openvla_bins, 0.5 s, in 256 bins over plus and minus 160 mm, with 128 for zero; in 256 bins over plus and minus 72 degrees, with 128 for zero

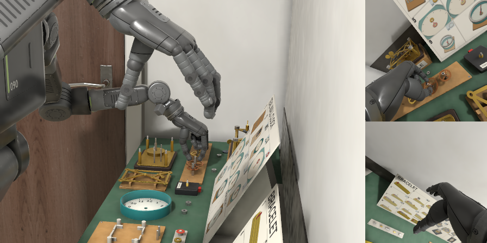R -22 -24 738, -2 96 29, 99 6 -12, 96, tips 15 -12 123, 21 106 124, 4 106 125, -13 107 122, -28 104 102. L 37 106 1680, 3 96 28, -99 -1 14, 7, tips 15 -31 124, 16 -62 125, 6 -44 75, -10 -40 66, -22 -39 60. Base. Camera 621, 2 -96 -28

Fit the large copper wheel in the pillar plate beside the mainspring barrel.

128 128 128 128 128 128 255 128 128 128 128 128 128 128 128 128 128 128 128 128 128 128 129 128 128 128 128 128 0 128 125 128 129 131 128 128 128 128 128 128 128 128 128 128 128 128 128
